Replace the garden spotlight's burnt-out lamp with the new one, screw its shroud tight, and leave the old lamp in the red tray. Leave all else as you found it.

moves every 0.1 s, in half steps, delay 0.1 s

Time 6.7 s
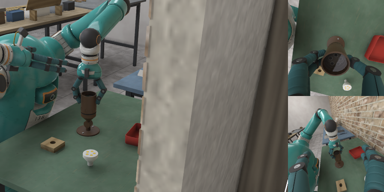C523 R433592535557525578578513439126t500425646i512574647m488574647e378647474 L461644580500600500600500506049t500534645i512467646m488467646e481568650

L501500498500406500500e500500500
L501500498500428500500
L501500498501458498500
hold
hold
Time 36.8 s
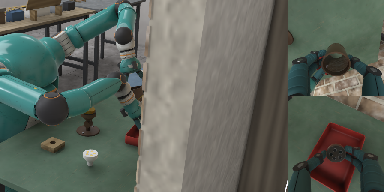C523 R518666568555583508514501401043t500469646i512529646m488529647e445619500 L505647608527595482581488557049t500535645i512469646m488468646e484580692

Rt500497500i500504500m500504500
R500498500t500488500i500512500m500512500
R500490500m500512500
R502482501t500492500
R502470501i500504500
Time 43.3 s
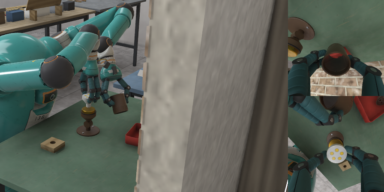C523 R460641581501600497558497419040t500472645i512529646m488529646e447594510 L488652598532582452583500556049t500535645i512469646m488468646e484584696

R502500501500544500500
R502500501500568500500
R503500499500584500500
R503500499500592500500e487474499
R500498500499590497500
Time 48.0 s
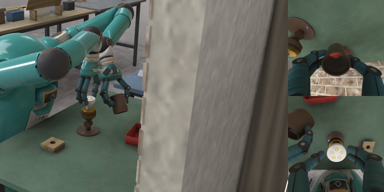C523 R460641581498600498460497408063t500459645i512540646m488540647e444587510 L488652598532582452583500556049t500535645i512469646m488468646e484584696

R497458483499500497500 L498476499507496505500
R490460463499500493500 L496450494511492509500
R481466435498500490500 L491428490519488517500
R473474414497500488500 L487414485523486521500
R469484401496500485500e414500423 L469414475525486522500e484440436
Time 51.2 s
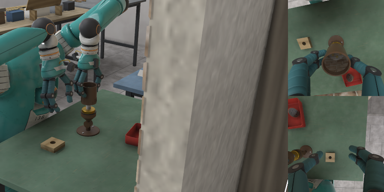C523 R446626529524597492460502408066t500458645i512541646m488541647e387591477 L461637580500600500564500577049t500535645i512469646m488468646e479566651

L500534500
L500526500
L500518500
L500512500500504500500
L502506501500516500500
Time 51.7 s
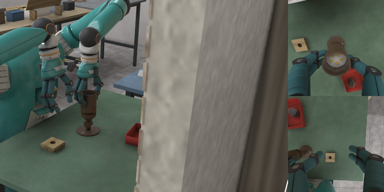C523 R446626529524597492460502408066t500458645i512541646m488541647e387591477 L460644580500600500565500576049t500535645i512469646m488469646e481568650

L502506501500534500500
L503506499500556500500
L501506498500576500500
L501506498500594500500
L501506498500608500500
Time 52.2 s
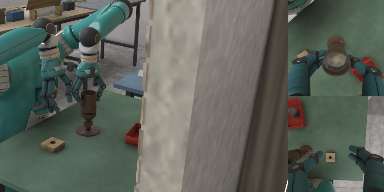C523 R446626529524597492460502408066t500458645i512541646m488541647e387591477 L460644580500600500595500530049t500535645i512469646m488469646e485573650

L501506498500614500500e519534495
L501506498500614500500
L501506498502614501500
L501506498502614501500e514528493
L499506497500614500500
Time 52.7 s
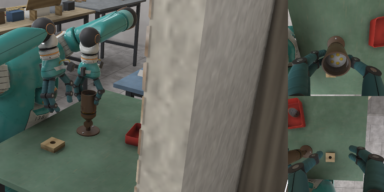C523 R446626529524597492460502408066t500458645i512541646m488541647e387591477 L461644580500600500574500433049t500535645i512469646m488469646e489581649

L499506497500616500500
L499506497500616500500
L499506497500616500500
L499506497500616500500
L499506497502614501500e509528491
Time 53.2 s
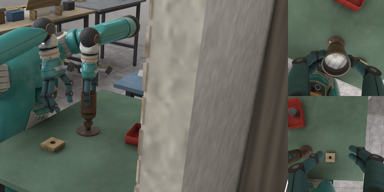C523 R446626529524597492460502408066t500458645i512541646m488541647e387591477 L461644580500600499479499402049t500535645i512469646m488468646e493590648

L499506497502614501500
L498506499500616500500
L498506499500616500500
L498506499500614500500e506526492
L498506499503614499500
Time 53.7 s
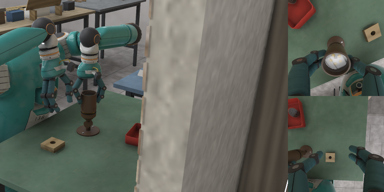C523 R446626529524597492460502408066t500458645i512541646m488541647e387591477 L461644580500600499405500469049t500535645i512468646m488468646e495597646

L498506499503616499500
L500504500502616501500e503520493
L500504500500616500500e501500503
L500506500500614500500
L500506500500614500500e500498500
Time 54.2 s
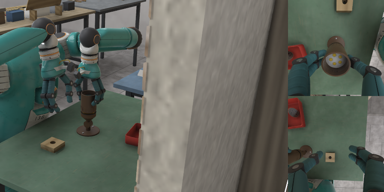C523 R446626529524597492460502408066t500458645i512541646m488541647e387591477 L461644580500600500425500566049t500535645i512469646m488468646e495600645

L500504500500616500500e499494502
L500504500501608498500
L501504498501574498500
L501504498500536500500
L501504498500514500500
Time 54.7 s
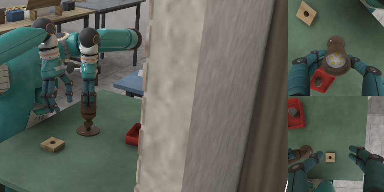C523 R446626529524597492460502408066t500458645i512541646m488541647e387591477 L460644580500600500491500600049t500535645i512469646m488468646e495601644

hold
hold
L500500500
hold
hold
hold
L500500500
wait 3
Lt500479495i500516497m500517496
L500504500500498500500t500490499i500508499m500508499
L501506498500494500500t500501500i500500501m500500501
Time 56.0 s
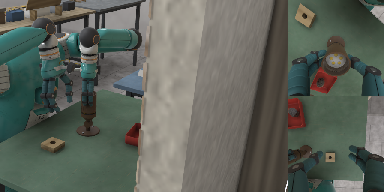C523 R446626529524597492460502408066t500458645i512541646m488541647e387591477 L460644580500600500493500600049t500535645i512469646m488468646e495601644

L501506498500488500500t500502500i500498500m500498500
L500506500500478500500t500502500i500497500m500497500
L500502500500444500500t500503500i500496500m500496500
L500500500498408499500t500503500i500495500m500495500
L500498500498390499500e494472508
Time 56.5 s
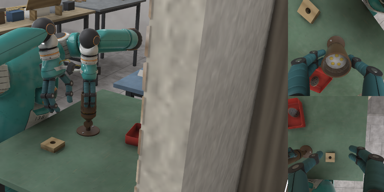C523 R446626528524597492460502408066t500458645i512541646m488541647e387591477 L461645580500600500462500593057t500539646i512465646m488464646e495600645

L500500500500386500500t500501500
L500498500499386502500
L500500500499388502500e493472510
L502500501500388500500
L500500500500386500500
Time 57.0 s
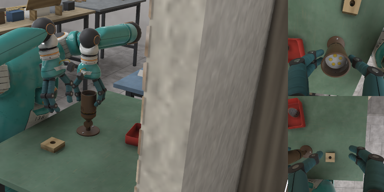C523 R446626529524597492460502408066t500458645i512541646m488541647e387591477 L461645580500600500401500515061t500540646i512462646m488462646e493592647

L500500500498386499500
L500498500500386500500e489468506
L500498500500388500500
L500500500500388500500
L499502502500386500500
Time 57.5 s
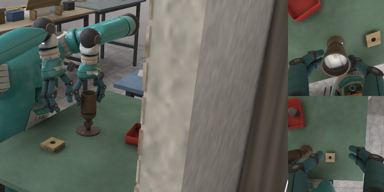C523 R446626529524597492460502408066t500458645i512541646m488541647e387591477 L461644580500600500438500422062t500540646i512462646m488462646e491585648

L500500500500386500500e484466506
L500498500500388500500
L500498500500388500500
R500500500 L500500500500386500500
L502502501500386500500e479464504
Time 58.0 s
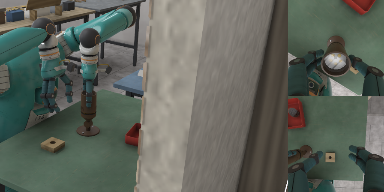C523 R446626528524597492460502408066t500458645i512541646m488541647e387591477 L460644580500600500537500407062t500540646i512462646m488462646e487577649

L500500500500386500500
L500498500501392498500
L500500500500412500500
L500500500500438500500
L500500500500468500500
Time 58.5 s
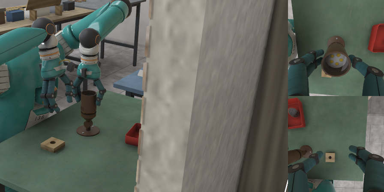C523 R446626528524597492460502408066t500458645i512541646m488541647e387591477 L461645580500600500596500473062t500540646i512462646m488462646e482569650

hold
hold
L500500500500502500500t500496500i500504500m500504500
L500500500500504500500t500495500i500505500m500505500
L500500500500506500500t500495500m500505500
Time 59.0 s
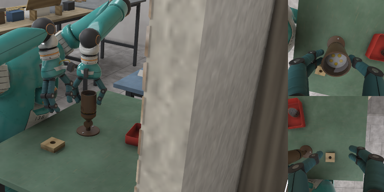C523 R446626528524597492460502408066t500458645i512541646m488541647e387591477 L460644580500600500598500481058t500539646i512463646m488463646e482569650

L500500500500506500500t500499500i500505500m500505500
L500500500500508500500i500505500m500505500
L500500500500512500500t500499500i500501500m500501500
L502500501500526500500t500490498i500505499m500505499
L502500501500544500500t500481496i500512498m500511498
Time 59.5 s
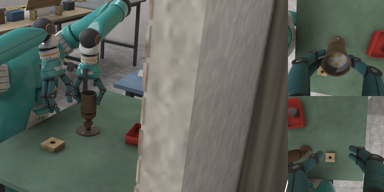C523 R446626528524597492460502408066t500458645i512541646m488541647e387591477 L460644580500600500596500472053t500537646i512467647m488467647e482570650

L500500500500572500500t500476494i500517496m500516496e512518499
L500500500500598500500t500478494i500517496m500517496
L500500500500610500500t500477494i500519496m500518496
L500500500500612500500e519530497
L500500500500614500500
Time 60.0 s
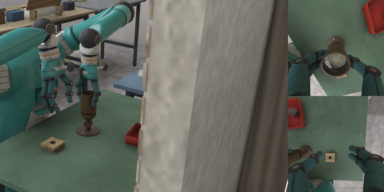C523 R446626528524597492460502408066t500458645i512541646m488541647e387591477 L461645580500600500548500412049t500534645i512468646m488468646e487577649

L500500500500614500500i500518496
L500500500500614500500e514528498
L500500500500614500500
L500500500500614500500
L501500498500612500500
